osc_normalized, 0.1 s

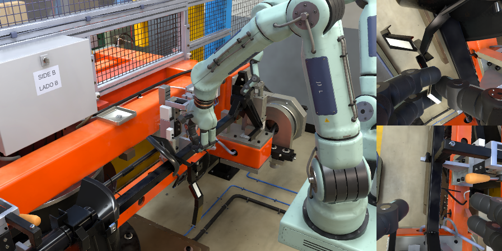R 545 -153 1153, 24 34 -91, 97 0 26, 75, tips 0 -50 176, 15 48 178, -15 48 178. L 525 141 1036, 23 -19 -95, 90 -33 29, 0, tips 0 6 175, 15 -7 174, -15 -11 178. Camera -49 1080 1651, 49 -75 -44, -84 -54 0

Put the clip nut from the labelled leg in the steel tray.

[0.000, 0.000, 0.000, 0.000, 0.000, 0.000, 0.02, 0.000, 0.000, 0.000, 0.000, 0.000, 0.000, 0.000, 0.000, 0.000, 0.068, -0.006, 0.071, 0.045, -0.036, -0.099, 1.00, 0.000, 0.008, 0.002, 0.000, 0.000, 0.000, 0.000, -0.006, 0.000]
